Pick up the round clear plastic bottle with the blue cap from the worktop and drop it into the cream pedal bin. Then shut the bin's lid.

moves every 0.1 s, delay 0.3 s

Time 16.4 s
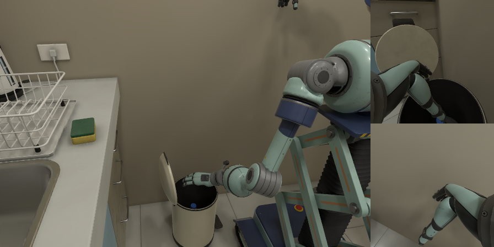C531 R609523538500600500483500599096t515488623i521606624m504606625r487607622e690506505 L515720479479587545597524500096t515512623i521394624m504394626r488393622e563636388

L494454472494498498500e478471476
L492454471494498498500e477468479
L489455470494499498500e476465481
L485459471494499498500e476465484
L481467475494499498500
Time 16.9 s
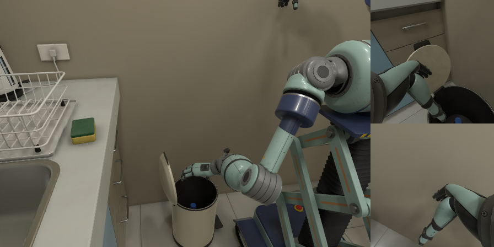C531 R609523538500600500483500599096t515488623i521606624m504606625r487607622e690506505 L513695465482592534598519500096t515512623i521394624m504393626r488393622e552619370

L477477479495499498500
L470488482
L465497486498500500500e483486506
L464505491498500500500e481492513
L467511497e482500518
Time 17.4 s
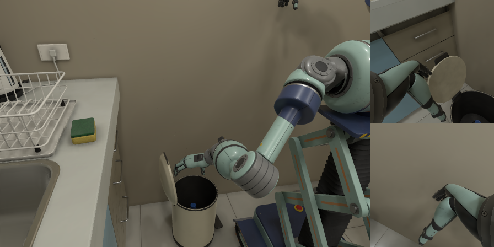C531 R609523538500600500483500599096t515488623i521606624m504606625r487607622e690507505 L504678451485596524599515499096t515512623i521394624m504393626r488393622e544601362

L475515504
L484518510
L495519516
L504519518499500500500
L513514517
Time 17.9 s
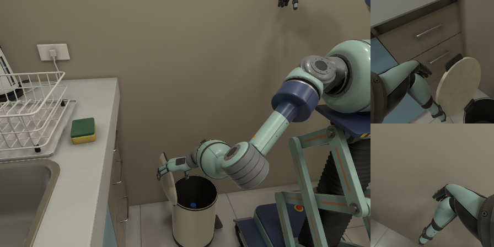C531 R609523538500600500483500599096t515488623i521606624m504606625r487607622e690506505 L488683450486596522599515499096t515512623i521394624m504393626r488393622e538601368

L521508515e502518516
L530503512e504515511
L535499510e507515508
L537499510e510517507
L538499510e511519509
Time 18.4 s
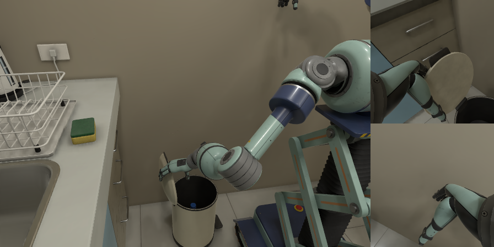C531 R609523538500600500483500599096t515488623i521606624m504606625r487607622e690506505 L493691459485597521599515499096t515512623i521393624m504393626r488393622e539610374

L540501511i500502501e514521511
L542504512e516524513
L543509513e519527516
L541510512e519526517
L532504510
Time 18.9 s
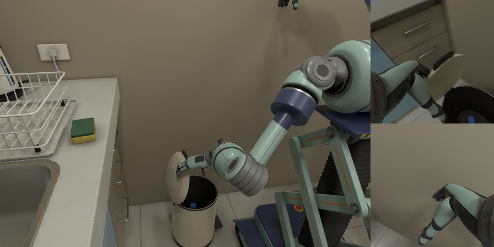C531 R609523538500600500483500599096t515488623i521606624m504606625r487607622e690506505 L513691465485597521599515499096t515512623i521393624m504393626r488393622e547619376

L524495507i500499500
L521482505
L520469506
L518461505e497504508
L515458504e494503510
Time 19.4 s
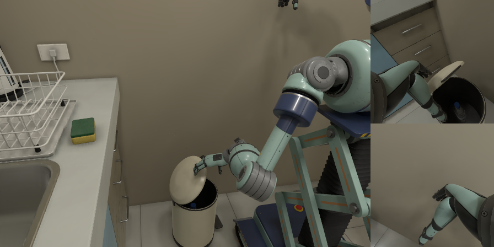C531 R609523538500600500483500599096t515488623i521606624m504606625r487607622e690506505 L531692471485597521599515499096t515512623i521395625m504393626r488393622e554626379

L510464502e495503510
L506473501e497504510
L502486500
L500496499
hold
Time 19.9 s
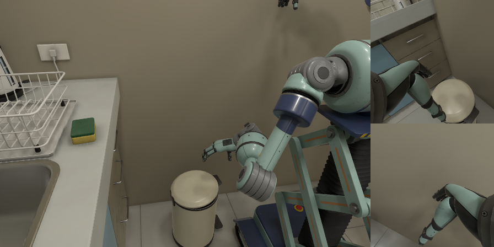C531 R609523538500600500483500599096t515488623i521606624m504606625r487607622e690506505 L539672473486597522599515499096t515512623i521396625m504393626r488393622e553626380

hold
hold
hold
hold
hold
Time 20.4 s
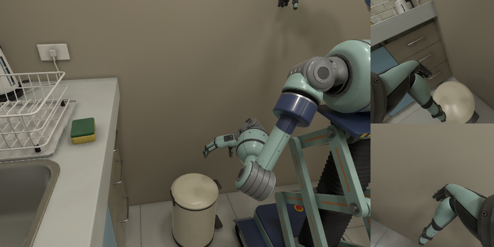C531 R609523538500600500483500599096t515488623i521606624m504606625r487607622e690506505 L539670473486597521599515499096t515512623i521396625m504393626r488393622e553626380

hold
hold
hold
hold
hold
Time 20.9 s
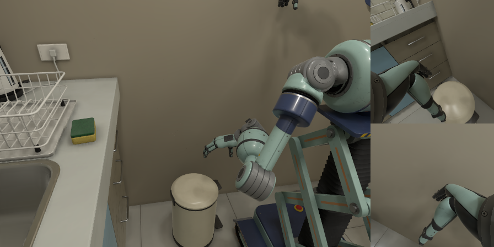C531 R609523538500600500483500599096t515488623i521606624m504606625r487607622e690506505 L539670473486597521599515499096t515512623i521396625m504393626r488393622e553626380

done
